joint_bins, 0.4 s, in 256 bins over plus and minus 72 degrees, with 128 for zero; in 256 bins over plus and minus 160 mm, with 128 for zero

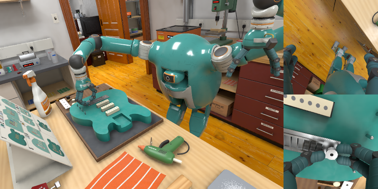R joints 116 85 -90 98 -76 83 -146, 515 -330 932, 0 0 -100, 100 6 0, 18, tips 0 -18 129, 12 17 130, -12 17 130. L joints 84 124 -23 119 -47 110 -24, 287 380 1134, 0 1 -100, 50 -87 0, 126, tips 0 75 145, 12 -74 147, -12 -74 147. Torso joints 406. Base. Camera 959 438 1397, -67 -57 -48, -60 79 -11

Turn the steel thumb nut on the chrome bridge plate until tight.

126 128 131 128 127 129 100 0 128 130 128 128 124 128 128 125 128 128 128 128 128 128 128 128 255 128 128 128 128 128 128 128 128 128 128 128 128 128
